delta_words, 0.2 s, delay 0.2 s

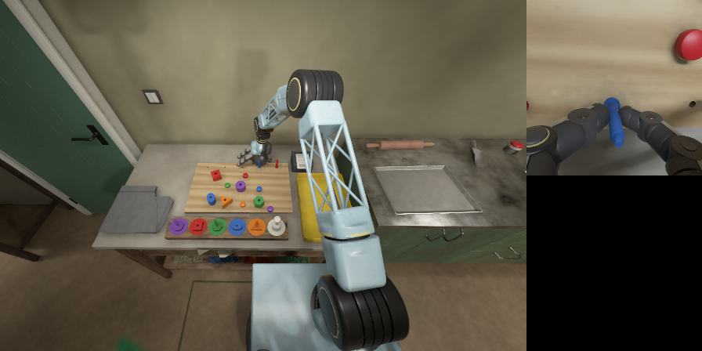R -23 871 786, -9 100 0, -100 -9 1, 6, tips 0 -16 176, 30 120 161, 0 13 178, -30 121 160. Base. Camera 924, 0 78 62, 100 0 0

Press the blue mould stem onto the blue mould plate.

R left 5 up 48 near 18 close 6t500521490i500488509m500469483r500487510 B500500500
